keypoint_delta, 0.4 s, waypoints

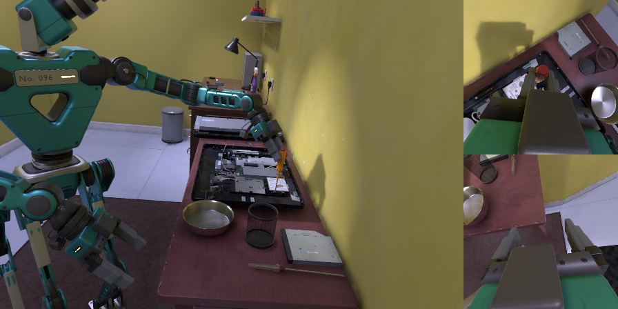R -169 463 504, 74 67 6, 3 6 -100, 94. L 194 383 945, 51 71 -48, -69 1 -72, 24. Camera 549, 3 38 92, 100 -8 0

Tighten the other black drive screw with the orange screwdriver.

R500500500 L474499451575499610518500587
